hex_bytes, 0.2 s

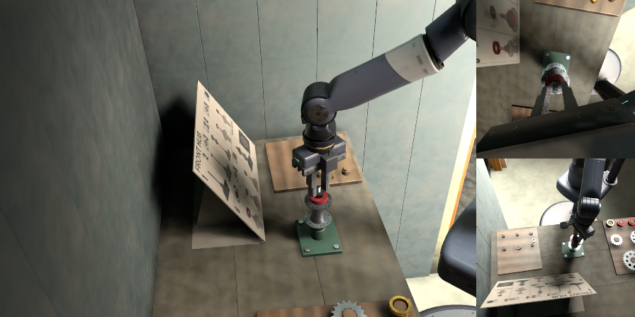R 115 761 842, 0 100 -1, 88 0 48, 25. Camera 1727, -6 62 79, 100 9 0

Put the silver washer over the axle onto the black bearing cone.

7FF801826800800800CC0
